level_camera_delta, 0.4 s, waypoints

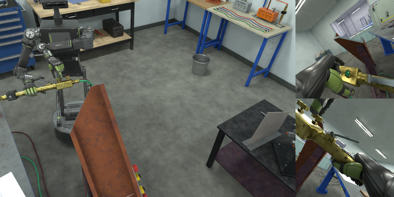R -682 1102 1235, 43 57 -70, 24 -82 -52, 0, tips 76 58 100, 20 33 82, 6 28 75, -8 25 73, -19 26 74. L -552 990 1346, 25 89 -38, -73 43 54, 56, tips 15 2 124, 15 -95 126, 7 -43 74, -10 -40 65, -22 -40 59. Base. Camera 2141, 4 65 76, 100 -6 0

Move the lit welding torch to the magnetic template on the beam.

R499495502504499497500t492522489i500498498m500501495r500500497l503500495 L517475515498523505501t500500500i500500500m500500500r500500501l500500500
